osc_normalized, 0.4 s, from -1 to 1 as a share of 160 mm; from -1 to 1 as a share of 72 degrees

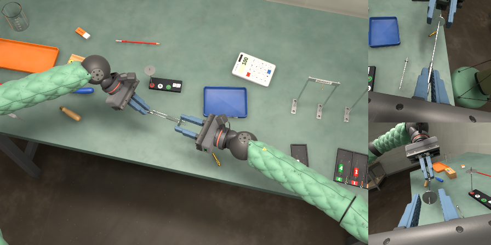R 648 -143 194, 34 93 -15, 94 -35 -5, 34. L 693 -19 183, -24 -67 -71, -94 34 0, 8. Camera 105 -196 1497, 39 3 -92, 8 -100 0

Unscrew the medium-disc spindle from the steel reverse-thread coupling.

[0.000, 0.003, 0.001, -0.212, -0.587, 0.086, 0.38, 0.000, 0.001, 0.000, 0.000, 0.000, 0.000, 1.00]
